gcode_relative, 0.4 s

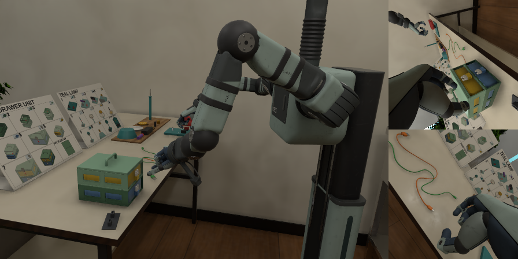R 409 -452 923, 1 0 -100, 100 -8 1, 18, tips 14 18 91, 14 61 92, 5 36 62, -8 34 55. L 525 104 953, 78 -13 -61, 18 98 1, 19, tips 12 -17 105, 12 -62 105, 5 -36 62, -9 -34 56. Base. Camera 459 954 1323, -6 -96 -27, -100 5 4

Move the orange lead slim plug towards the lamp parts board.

T1 G91 G1 X-5.9 Y-1.4 Z7.3 A0.0 B0.0 C0.0 S18.0
T2 G91 G1 X0.5 Y0.4 Z-0.3 A0.0 B0.0 C0.0 S19.2
